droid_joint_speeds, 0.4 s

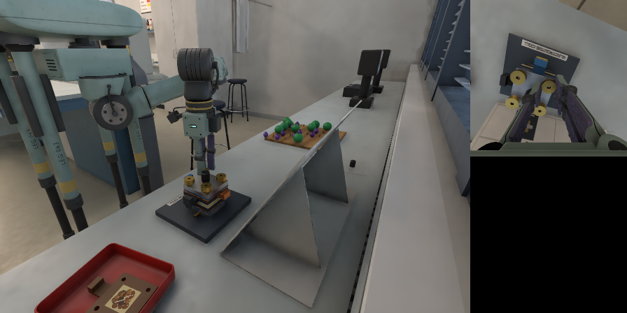R joints -70 102 72 128 69 97 102, 579 26 112, 0 0 -100, -31 95 0, 24. Torso joints 562. Base. Camera 953 -372 386, -52 75 -42, 82 57 -1

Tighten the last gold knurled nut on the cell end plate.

[0.00, 0.00, 0.00, 0.00, 0.00, 0.00, 0.00, 0.68, 0.000, 0.000, 0.000, 0.000]
